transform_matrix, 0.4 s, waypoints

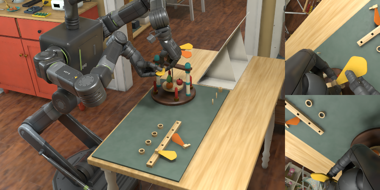R 481 -31 244, 98 13 -12, -13 10 -99, 0, tips 15 35 124, 17 51 126, 6 45 63, -10 43 56, -22 42 51. L 491 11 249, -44 12 -89, -90 -8 44, 0, tips 15 -35 124, 17 -56 126, 6 -44 66, -10 -40 59, -21 -40 53. Base. Camera 1084 -1247 955, -42 74 -52, 89 45 -8
right matrix: 0.119 -0.131 0.984 0.481 -0.986 0.103 0.132 -0.031 -0.118 -0.986 -0.117 0.244; gripper: 0.000; thumb: 0.015 0.035 0.124; index: 0.017 0.051 0.126; middle: 0.006 0.045 0.063; ring: -0.010 0.043 0.056; little: -0.022 0.042 0.051
left matrix: 0.021 -0.896 -0.444 0.491 -0.989 -0.084 0.122 0.011 -0.146 0.437 -0.888 0.249; gripper: 0.000; thumb: 0.015 -0.035 0.124; index: 0.017 -0.056 0.126; middle: 0.006 -0.044 0.066; ring: -0.010 -0.040 0.059; little: -0.021 -0.040 0.053
base: 0.000 0.000 0.000

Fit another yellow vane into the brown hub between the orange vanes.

right matrix: 0.119 -0.130 0.984 0.466 -0.986 0.102 0.132 -0.033 -0.118 -0.986 -0.116 0.245; gripper: 0.009; thumb: 0.015 0.029 0.124; index: 0.015 0.064 0.125; middle: 0.006 0.044 0.069; ring: -0.010 0.041 0.063; little: -0.021 0.039 0.058
left matrix: 0.021 -0.896 -0.444 0.491 -0.989 -0.083 0.122 0.011 -0.146 0.437 -0.888 0.249; thumb: 0.018 -0.049 0.120; index: 0.019 -0.041 0.120; middle: 0.006 -0.045 0.063; ring: -0.010 -0.042 0.056; little: -0.021 -0.041 0.052
